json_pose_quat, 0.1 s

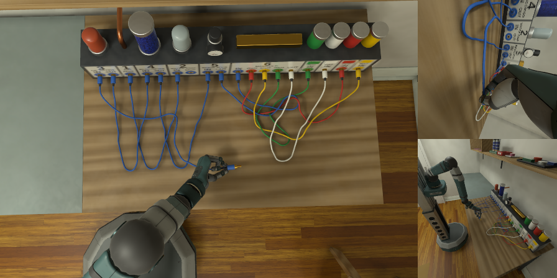R 450 -399 53, 2 -77 -64, 100 7 -6, 0, tips 14 38 124, 16 56 125, 6 44 65. Base. Camera 385 -340 1276, 13 -1 -99, -3 -100 1
{"arm": {"position": [0.450, -0.399, 0.053], "rotation": [0.293, 0.608, 0.670, -0.309], "gripper": 0.000, "thumb": [0.014, 0.038, 0.124], "index": [0.016, 0.056, 0.125], "middle": [0.006, 0.044, 0.065]}, "base": [0.000, 0.000, 0.000]}

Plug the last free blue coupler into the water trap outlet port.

{"arm": {"position": [0.485, -0.382, 0.077], "rotation": [0.303, 0.486, 0.733, -0.368], "thumb": [0.015, 0.044, 0.122], "index": [0.017, 0.051, 0.123]}}
